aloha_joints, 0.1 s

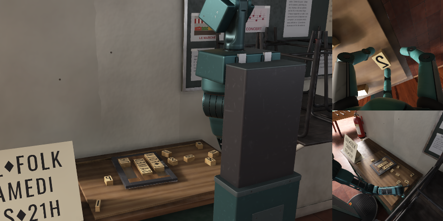R joints 54 32 82 37 -102 106, 415 -366 42, 0 -11 -99, -86 -50 5, 68, tips 0 -43 152, 37 21 153, -37 21 153. Torso joints 593. Base. Camera -847 669 765, 86 -43 -28, -45 -89 1
[0.943, 0.564, 1.437, 0.649, -1.781, 1.850, 0.46, 0.000, -0.043, 0.152, 0.037, 0.021, 0.153, -0.037, 0.021, 0.153, 0.593, 0.000, 0.000, 0.000]

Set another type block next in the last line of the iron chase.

[0.943, 0.560, 1.435, 0.648, -1.776, 1.846, 0.35, 0.000, -0.032, 0.153, 0.028, 0.016, 0.153, -0.028, 0.016, 0.153, 0.593, 0.000, 0.000, 0.000]
